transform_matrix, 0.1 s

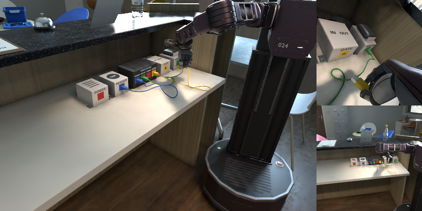R 98 -455 838, 4 0 -100, -100 -8 -4, 8, tips 14 27 104, 17 51 105, 3 45 105, -10 42 103, -23 43 91. Base. Camera 1190 -187 1257, -81 -29 -51, -35 93 4
matrix: 0.082 -0.996 0.037 0.098 -0.997 -0.081 0.004 -0.455 -0.001 -0.038 -0.999 0.838; gripper: 0.008; thumb: 0.014 0.027 0.104; index: 0.017 0.051 0.105; middle: 0.003 0.045 0.105; ring: -0.010 0.042 0.103; little: -0.023 0.043 0.091
base: 0.000 0.000 0.000

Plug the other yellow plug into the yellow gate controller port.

matrix: -0.075 -0.997 -0.025 0.092 -0.997 0.075 -0.016 -0.457 0.018 0.023 -1.000 0.832; gripper: 0.000; thumb: 0.015 0.047 0.096; index: 0.017 0.039 0.101; middle: 0.004 0.040 0.103; ring: -0.010 0.041 0.102
